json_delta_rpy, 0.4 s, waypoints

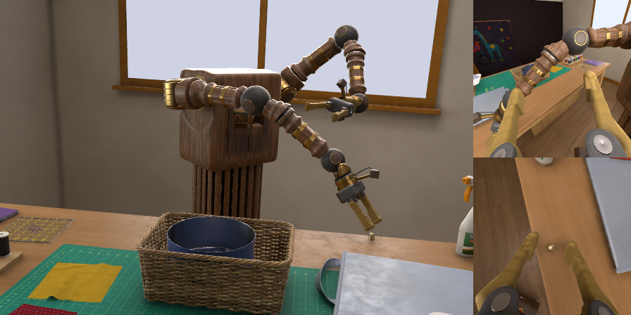R 698 27 913, 61 20 -76, 31 -95 0, 46. L 416 84 1191, 9 -99 -7, -98 -10 18, 100. Camera 1472 -1055 1414, -77 58 -25, 59 80 3

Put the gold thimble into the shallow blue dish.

{"right": {"position": {"x": 2.8, "y": -0.5, "z": -30.3}, "rotation": {"roll": 0.0, "pitch": -0.1, "yaw": -0.1}}, "left": {"position": {"x": 1.0, "y": 0.2, "z": -0.2}, "rotation": {"roll": 0.0, "pitch": -0.1, "yaw": 0.1}}}
